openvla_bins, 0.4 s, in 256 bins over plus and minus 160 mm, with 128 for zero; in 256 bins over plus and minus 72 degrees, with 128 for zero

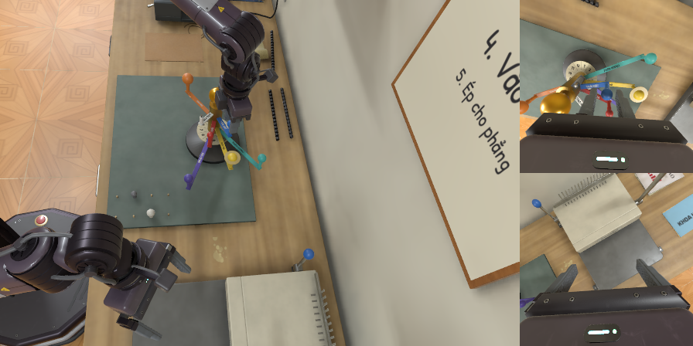R -159 223 664, 30 61 73, -32 79 -52, 110. L -75 -131 975, -16 50 85, 33 84 -43, 34. Base. Camera 984, 16 -50 -85

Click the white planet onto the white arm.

128 128 128 128 128 128 255 120 126 100 127 129 130 79 128 128 128
